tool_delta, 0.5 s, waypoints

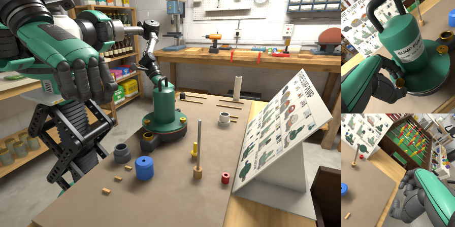R -144 130 309, 0 100 1, 94 0 -35, 14, tips 18 26 107, 17 68 108, 7 43 74, -10 41 66, -22 39 60. L -41 342 780, -2 98 -17, -80 9 60, 28, tips 17 -25 124, 25 -67 126, 6 -68 125, -10 -41 61, -22 -40 56. Base. Camera 1254, -1 43 90, 100 3 0

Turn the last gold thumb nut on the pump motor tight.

R500500500500500500501t500500500i500500500m500500499r500500500l500500500 L498501501507495453498t498499500i499500500m500501500r500501504l500500503 B500500500
